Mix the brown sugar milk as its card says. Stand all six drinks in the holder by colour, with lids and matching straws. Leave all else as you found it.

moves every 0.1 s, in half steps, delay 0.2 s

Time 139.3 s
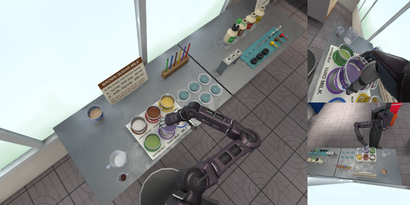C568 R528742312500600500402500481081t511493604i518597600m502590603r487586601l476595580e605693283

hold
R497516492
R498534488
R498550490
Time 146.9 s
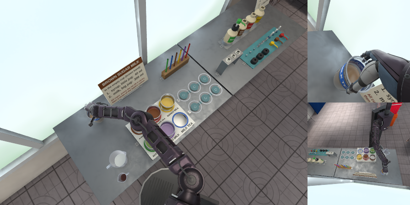C568 R413761335500600500418500557081t510494604i518597599m502590603r486586603l476594581e492692303

R534384496500496500500e550428532
R554396495500492500500
R572412494500488500500
R588430493500484498500
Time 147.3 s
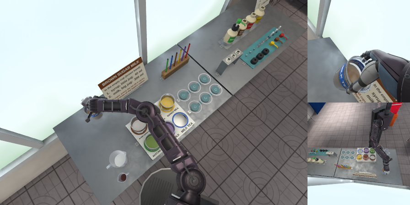C568 R416740335500600500417500556081t511494604i518597599m502590603r486586603l476594581e500679309

R600446493500484498500
R608462493500482498500
R610474493500482500500
R614480492498480500500
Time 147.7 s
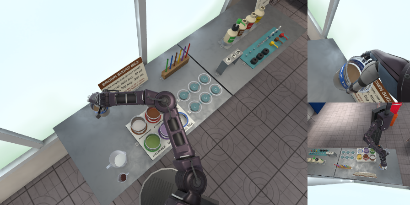C568 R432726334500600500412500548081t511494604i518597599m502590603r486586603l476594581e520672317

R614482492498482498500
R612480493500482498500
R612482491500482498500
R612482493500480500500
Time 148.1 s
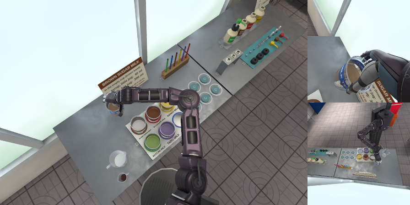C568 R455722333500600500407500536081t511494604i518597599m502590603r486586603l476594581e544676320

R612482493500480500500e600548468
R612482493500480498500e590554466
R610482493498482498500
R611482495498482498500e580536456
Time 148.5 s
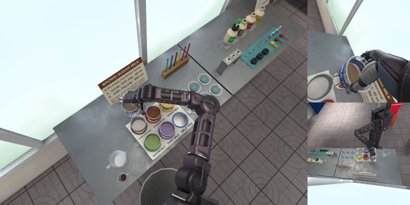C568 R477719332500600501403499524081t511494604i518597599m502590603r486586603l476594581e566684316

R610482493500482500500e581518449
R612482493500480498500e578498448
R614482492500480498500e576486444
R611480495500482498500e571472443
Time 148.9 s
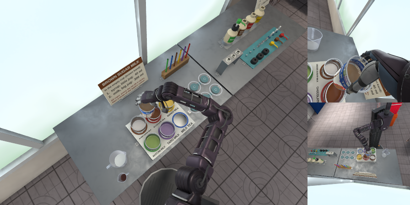C568 R500716331499600500401499512081t511494604i518597599m502590603r486586603l476594581e582692307

R611482495500482498500e567464440
R611490495500482498500e562460436
R609502495500482500500e554452438
R601526497500482500500e544454440
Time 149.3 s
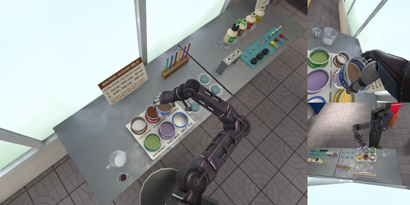C568 R523713330500600500400500499081t511494604i518597599m502590603r486586603l476594581e597688295

R591548496500484500500e532456450
R568572496500488498500e519472468
R548592498e511496482
R524602498502496500500e504522497
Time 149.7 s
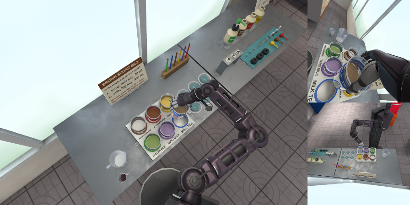C568 R543718329499600500401499486081t511494604i518597599m502590603r486586603l476594581e606679283

R510602496
R500564498
R498524498500500498500
hold
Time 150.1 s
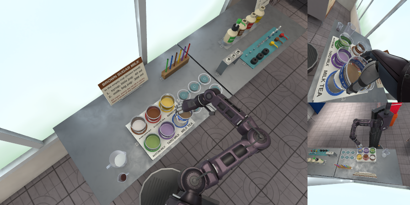C568 R551738329500600500401500483081t511494604i518597599m502590603r486586603l476594581e607682281

hold
hold
hold
hold
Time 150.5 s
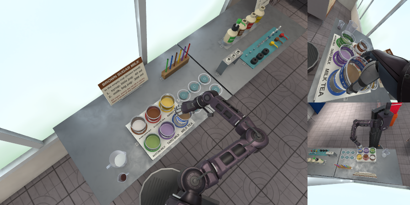C568 R551741329500600499401500483081t511494604i518597599m502590603r486586603l476594581e607683282

R494496499
hold
hold
hold
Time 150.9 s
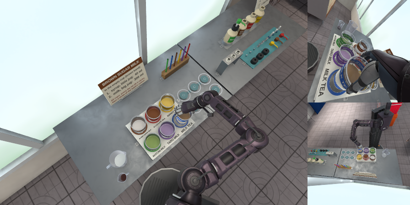C568 R551741329500600499401500483081t511494604i518597599m502590603r486586603l476594581e607683282

R498516498
R500536500502498502500
R500552502
R500558500
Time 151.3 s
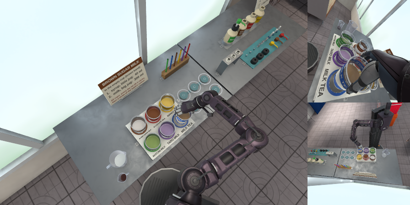C568 R550742329500600499402500483081t511494604i518597599m502590603r486586603l476594581e607683282

R498560498
R498556498
R498544498
R498528498
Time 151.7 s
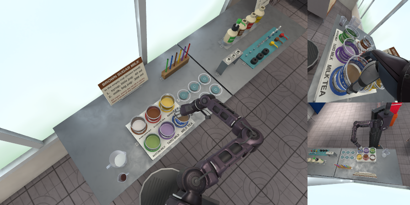C568 R551755330500600500402500482081t511494604i518597599m502590603r486586603l476594581e606689283

R497512496
R497502496
hold
hold
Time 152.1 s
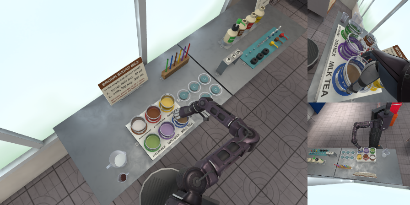C568 R551762330500600500402500482081t511494604i518597599m502590603r486586603l476594581e605692284

R498498500t498511502m501492501r500493501
Rt499503501m500497500r500498500l500501500
Rt500499499i500501499m500501499r500501500l500501499
R495492497t500498498i500504497m500503498r500503500l500503497
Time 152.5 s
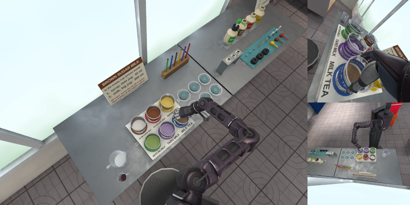C568 R551762330500600500402500482081t511494604i518597599m502590603r486586603l476594581e605692284

R495474497t500498498i500502499m500503498r500503500
R498452498i500499501
R500434498l501500500
R500430498t500495498m500501500r500508496l501500500
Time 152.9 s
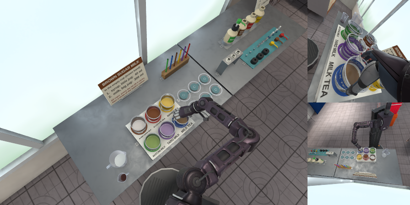C568 R550760330500600501402500482081t511491603i518600598m502593602r487589602l476596579e605692284

R498452498t501494498m501502500r502508496l501499501
Rt501494498m501503500r502507496
Rt501496499r502503498l500499501
Rt501497499l500499501
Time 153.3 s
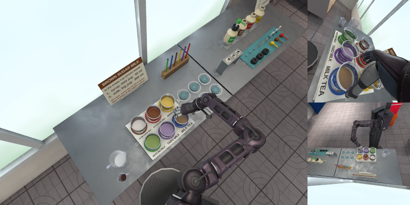C568 R551748330500600501402500482081t511486601i518598599m502595601r487595600l476597579e607686282

hold
hold
Rm500501500 B499499499
B496492490
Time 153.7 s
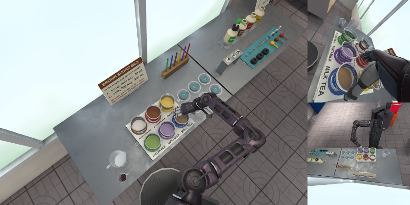C568 R551748330500600500402500482081t512482599i518598599m503597601r489598598l476596580e606686282

B490480474
B483469460
B481466457
B484472465
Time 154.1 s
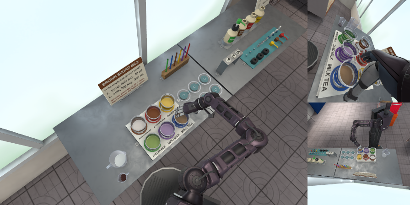C568 R556747331500600501401500485081t513482599i518598599m503598601r489598598l476596580e612686283

B492485481
B497493494
B498492499
B495484497
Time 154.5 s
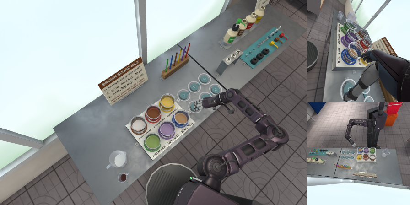C568 R582749339499600500400499495081t513482599i518597600m503598601r489598598l476596580e630686284

B491474495
B488465493
B485458492
B483453490
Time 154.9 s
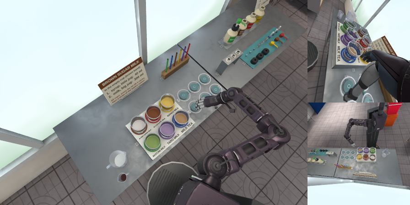C568 R585748342500600501400500496081t513482599i518597600m503598601r489598598l476596580e635686288

B481449489
B481445489
B480442488
B479440488
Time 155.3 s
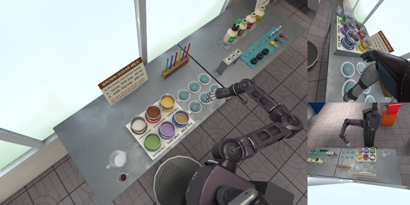C568 R604748356500600500400500498081t513482599i518597600m503598601r489598598l476596580e652686300

B478441488
B479441488
B480443488
B481446489
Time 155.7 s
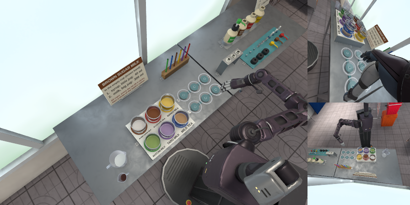C568 R629748372500600500400500502081t513482599i518597600m503598601r489598598l476596580e674686314

B482451490
B484455491
B487462492
B490469494
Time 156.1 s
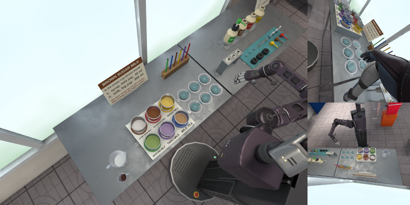C568 R652748386500600500400500505081t513482599i518597600m503598601r489598598l476596580e695686327

B492477495
B495485497
hold
hold
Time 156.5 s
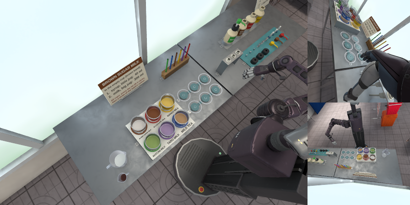C568 R666748394500600500400500507081t513482599i518597600m503598601r489598598l476596580e708686334

hold
R456512493500498500500t500499499i500501499m500501499r500501499 B500499500
R417528490500496500500
R394534488500496500500
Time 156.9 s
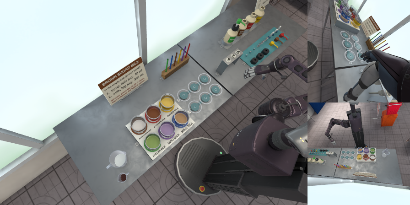C568 R666748395500600501400500507081t513482599i518597600m503598601r489598598l476596580e709686335

R390534485500496500500
R389532483500496500500
R389532483500494500500
R394532484500494500500
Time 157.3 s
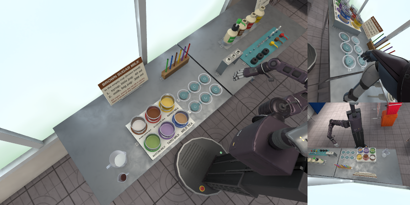C568 R649754393500600500400500505081t513481598i518598599m503599600r489599597l476596580e706686343

R392532484
R392532484500496500500
R392532484500494500500
R392532484
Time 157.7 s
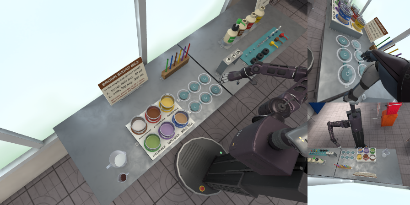C568 R627761390500600500400500501081t513481598i518598599m503599600r489599597l476596580e698685359

R392532484500496502500
R391532482500496502500
R393532482500496500500
R394532484500496500500e393524549
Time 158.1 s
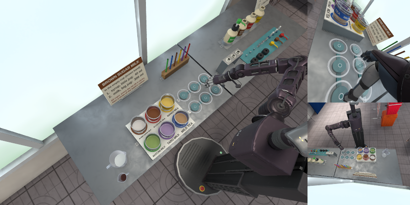C568 R605767387500600500400500498081t513481598i518598599m503599600r489599597l476596580e680685376

R392534484500496500500
R393534482500496500500
R394530484502496502500
R394532484502496502500
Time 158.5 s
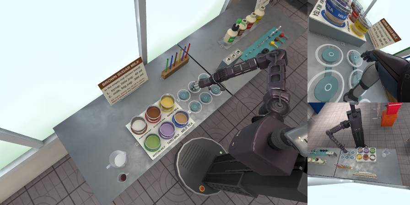C568 R584775384501600500400501494081t513481598i518598599m503599600r489599597l476596580e659689387

R400530485500496500500
R435518489
R475506496
R500500500502500502500
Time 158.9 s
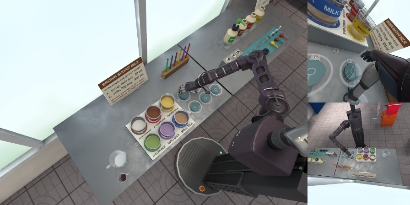C568 R563781381501600500400501491081t513481598i518598599m503599600r489599597l476596580e638696390

R504498499
hold
hold
hold
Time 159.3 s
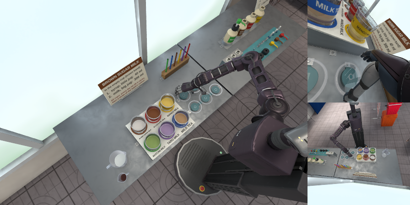C568 R560782381500600500400500491081t513481598i518598599m503599600r489599597l476596580e635698390

hold
R503500495
hold
hold
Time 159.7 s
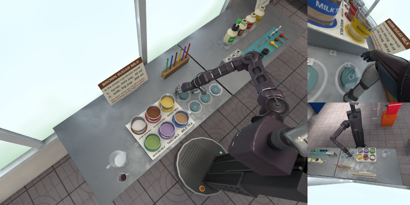C568 R560782381500600500400500491081t513481598i518598599m503599600r489599597l476596580e635698390

R500500498
hold
hold
R502528502
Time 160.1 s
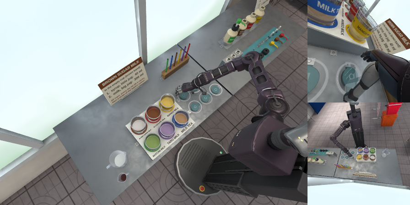C568 R560782380500600500400500491081t513481598i518598599m503599600r489599597l476596580e635698390

R503554504
R503558504
R500542500
R500522500
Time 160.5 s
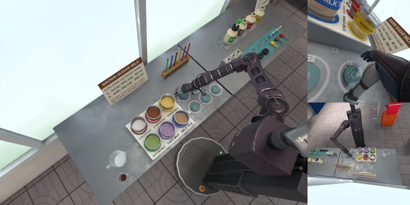C568 R560788381500600500400500491081t513481598i518598599m503599600r489599597l476596580e633701389

R500508498
hold
hold
Rt499502502i501498502m500495502r500495502
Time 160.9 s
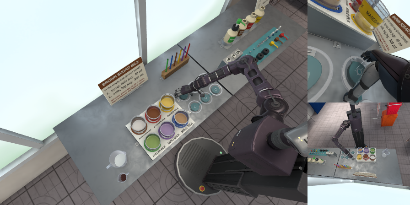C568 R560794381500600500400500491081t513481598i518598599m503599600r489599597l476596580e631704388

Rt499507503i501495502r499495502
Rt498507503i502495502m499494501r498494502
Rt497507502i501495502m499494501r498494502
Rt498510504i501495502m499494501r498494502
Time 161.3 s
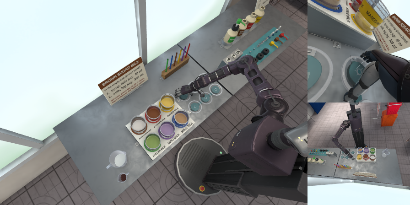C568 R560794381500600500400500491081t512483600i519597600m503595602r489596598l476596580e631704388

Rt498510504i500495502r499494502
Rt496511503i500495502r500494501
Rt495512503i500495502m500495501
Rt496513503i500495502r500494501
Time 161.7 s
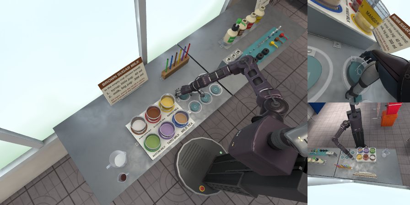C568 R560793381500600500400500491081t510486601i520592602m502593602r487590600l476595580e631704388

Rt498513504
Rt500513504i500496501
hold
hold
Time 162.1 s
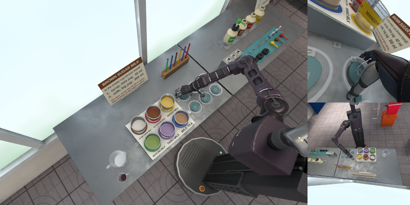C568 R560793381500600500400500491081t507486601i520591602m502593602r487589600l476595580e631704388

R502472498
R500440498
R500410498
R499394496e529432513
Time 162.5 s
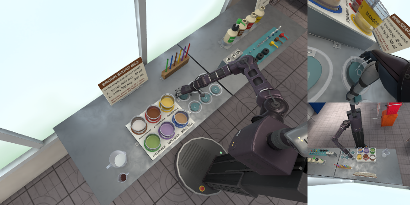C568 R561792381501600500400501491081t507486601i520591602m502592602r487589600l476595580e632703388

R494386491
R485386484
R471396473498498500500
R455408461
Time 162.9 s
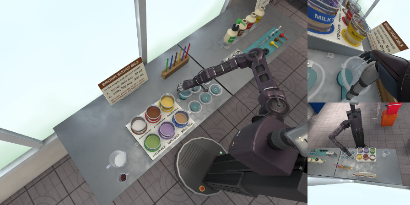C568 R560772381500600500400500491081t507486601i520591602m502592602r487589600l476595580e638691391

R436430446500496500500
R424450434e423480499
R414472428500496500500e408490494
R412488426
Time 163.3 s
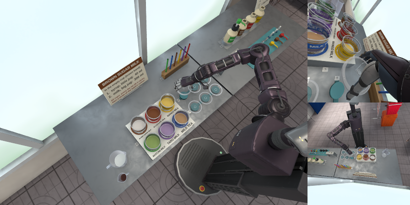C568 R552753374500600500401500490081t507486601i520591602m502592602r487589600l476595580e635684391

R412500424500498500500
R414504424500498500500
R411504422500496500500
R412504424e401510456
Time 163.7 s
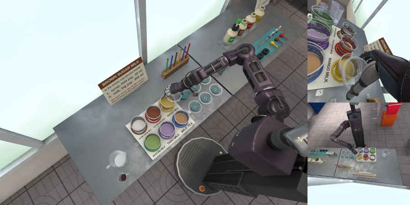C568 R534750360500600500401500488081t507486601i520591602m502592602r487589600l476595580e615684389

R412504424500498502500e402508448
R414504426500498502500
R414504424500496502500
R414504424500496502500
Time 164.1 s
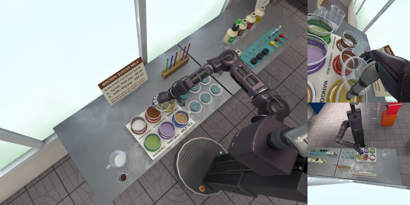C568 R516751345501600500401501486081t507486601i520591602m502592602r487589600l476595580e595686380

R414504424
R412504424500498502500e421512410
R412504424500496502500
R419502429
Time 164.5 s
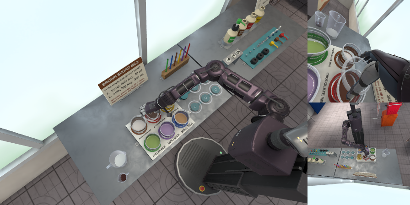C568 R499752330501600500401500483081t507486601i520591602m502592602r487589600l476595580e578690366

R447502452
hold
hold
hold
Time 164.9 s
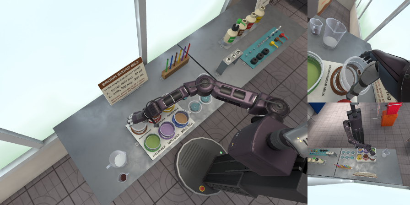C568 R483753316501600499402500482081t507486601i520591602m502592602r487589600l476595580e566693348

hold
hold
R499518504e501524496
R498536511500500498500e504542489
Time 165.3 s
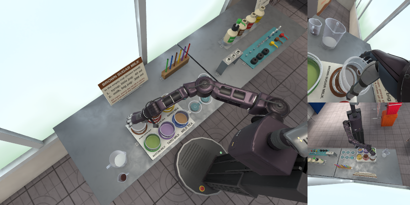C568 R483753317500600500402500482081t507486601i520591602m502592602r487589600l476595580e566693347

R500540510e504544487
R501530504e502530489
Re499516494
R501504496
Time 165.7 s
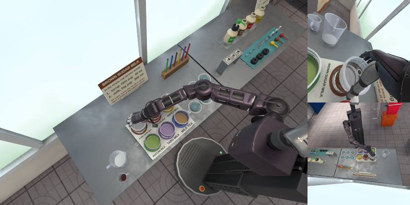C568 R483758318501600499402501482081t507486601i520591602m502592602r487589600l476595580e566699346

hold
hold
Rt498498499i501503499m500506499r499505498
Rt498493496i501504498
